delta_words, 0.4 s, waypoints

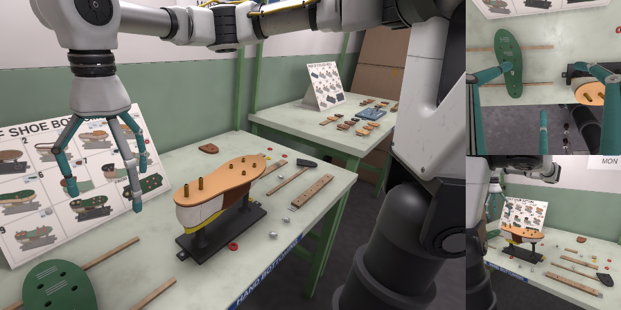R -200 268 375, 1 100 0, 97 -1 25, 134, tips 0 -74 200, 64 37 200, -64 37 200. Base. Camera 482, 2 45 89, 100 -5 0

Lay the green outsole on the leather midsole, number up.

R left 100 down 112 near 60 ccw 32 tipleft 1 open 1t500500500i500500500m500500500 B500500500
